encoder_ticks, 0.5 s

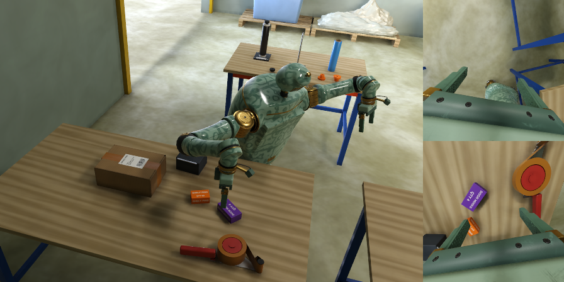R joints 85 93 -39 96 164 -159 29, 416 -561 178, -2 -1 -100, 72 -70 -1, 110. L joints 129 74 -77 127 152 -134 113, 456 331 192, 21 3 -98, 16 -99 0, 110. Torso joints 125. Base. Camera 1187 -1295 1149, -63 53 -57, 62 78 5
3020,3101,1607,3144,3910,239,2379,110,3515,2895,1176,3495,3778,522,3338,110,125,0,0,2048

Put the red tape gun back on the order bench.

done
